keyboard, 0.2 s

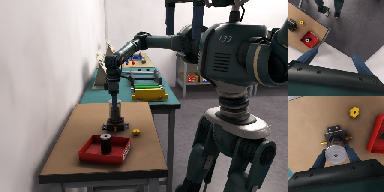R -141 408 1111, 1 100 1, 9 1 -100, 58. L 99 40 655, 0 100 0, 43 0 -91, 110. Base. Camera 527, 0 31 95, 100 0 0

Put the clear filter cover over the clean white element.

R> f4 w1 x8
